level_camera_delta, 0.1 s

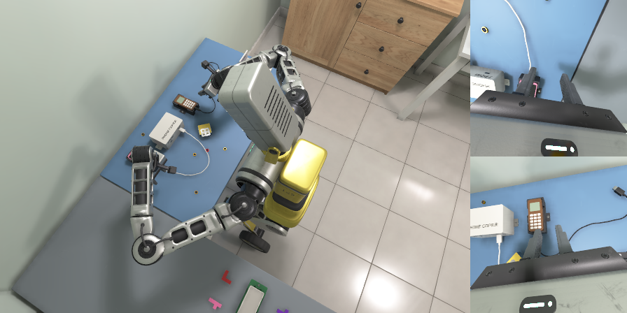R -141 1027 746, -58 78 24, 38 0 93, 28. L -294 1027 344, -1 100 0, -48 0 -87, 49. Base. Camera 1151, 0 92 38, 100 0 0

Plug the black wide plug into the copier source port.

R505498550500486501504 L507475457499500499500 B500500500
